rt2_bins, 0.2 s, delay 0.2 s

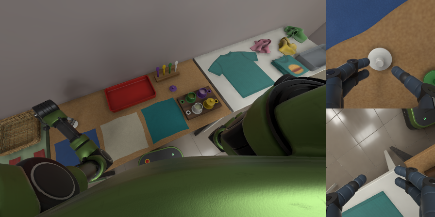R 223 -656 164, 0 0 -100, 32 95 0, 50, tips 0 -34 146, 12 33 147, -12 33 147. L 477 513 61, 0 0 -100, 43 90 0, 38, tips 0 28 144, 12 -27 146, -12 -27 146. Base. Camera 91 -16 795, 40 -10 -91, -25 -97 0

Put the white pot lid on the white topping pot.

0 128 128 128 128 128 128 155 128 128 128 128 128 128 128 128 128 128 128 121 128 128 128 186 128 126 128 128 129 128 128 129 128 128 128 128
